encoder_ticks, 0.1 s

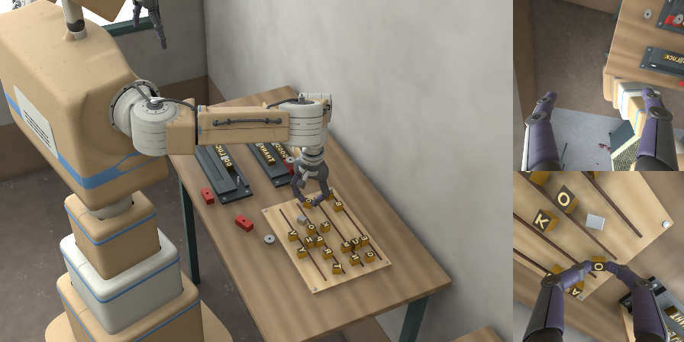R joints 87 34 -115 79 -62 2 20, 427 -319 26, 0 0 -100, -43 90 0, 18, tips 0 -17 146, 0 18 146. L joints 136 41 -123 118 -74 28 -109, 347 299 276, 0 0 -100, 0 -100 0, 126, tips 0 75 146, 0 -74 147. Torso joints 548. Base. Camera -433 -1168 1239, 46 57 -68, 78 -63 0
3037,2435,735,2946,1339,2069,2281,18,0,-17,146,0,18,146,3594,2510,648,3386,1211,2372,812,126,0,75,146,0,-74,147,548,0,0,2048

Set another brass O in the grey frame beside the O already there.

3043,2437,738,2955,1332,2068,2286,2,0,-6,141,0,-1,139,3594,2510,648,3387,1211,2372,812,126,0,75,146,0,-74,147,548,0,0,2048
